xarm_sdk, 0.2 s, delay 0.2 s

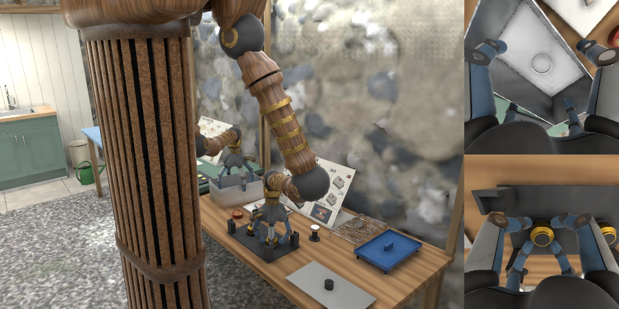R 361 -104 35, 0 1 -100, 77 64 0, 60, tips 0 -40 179, 40 0 178, 0 40 178, -40 0 179. L 575 361 98, 0 -1 -100, -29 -96 0, 176, tips 0 98 179, 97 0 179, 0 -97 179, -98 0 179. Base. Camera -583 -957 862, 62 72 -32, 75 -66 -4
right.set_servo_cartesian([361.2, -103.6, 34.8, 179.9, -0.4, 129.5])
right.set_gripper_position(260)
right.move_thumb(0.0, -40.0, 178.7)
right.move_index(39.6, -0.4, 178.2)
right.move_middle(0.3, 39.5, 178.1)
right.move_ring(-39.6, -0.1, 178.7)
left.set_servo_cartesian([575.2, 361.1, 98.2, 179.7, -0.1, -16.8])
left.set_gripper_position(765)
left.move_thumb(0.0, 98.1, 179.2)
left.move_index(97.3, -0.5, 179.3)
left.move_middle(-0.1, -97.4, 179.2)
left.move_ring(-97.6, -0.3, 179.0)
base.move(0.0, 0.0, 0.0)

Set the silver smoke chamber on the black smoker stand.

right.set_servo_cartesian([361.2, -103.5, 34.8, 179.9, -0.4, 129.5])
right.move_thumb(0.0, -40.1, 178.2)
right.move_index(39.5, -0.4, 179.2)
right.move_middle(0.3, 39.5, 179.1)
right.move_ring(-40.0, -0.1, 178.2)
left.set_servo_cartesian([575.2, 361.0, 98.6, 179.7, -0.2, -16.8])
left.set_gripper_position(689)
left.move_thumb(0.0, 86.3, 179.2)
left.move_index(88.2, -0.5, 179.3)
left.move_middle(-0.1, -87.8, 179.2)
left.move_ring(-87.5, -0.3, 179.0)
